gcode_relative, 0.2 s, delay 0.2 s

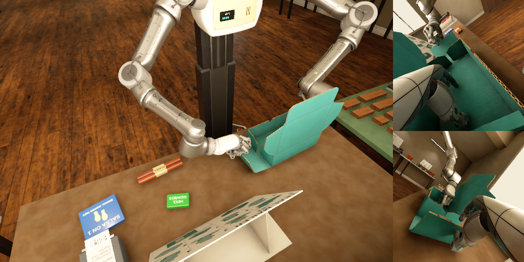R 572 -199 879, 12 53 -84, 18 82 55, 13, tips 17 33 121, 17 78 123, 7 47 80, -11 43 71. L 543 69 818, 1 -1 -100, -18 98 -1, 46, tips 12 -8 134, 16 -93 136, 7 -47 77, -11 -44 68. Base. Camera 1080 -538 1595, -68 21 -70, 37 93 -8

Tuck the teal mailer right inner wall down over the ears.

T1 G91 G1 X-0.8 Y6.7 Z-2.3 A-1.8 B0.4 C0.5 S21.5
T1 M100 (thumb) -1.0 -2.5 -0.2
T2 G91 G1 X0.0 Y0.0 Z0.0 A0.0 B0.0 C0.0 S52.1
T2 M100 (ring) 0.0 -0.1 1.1
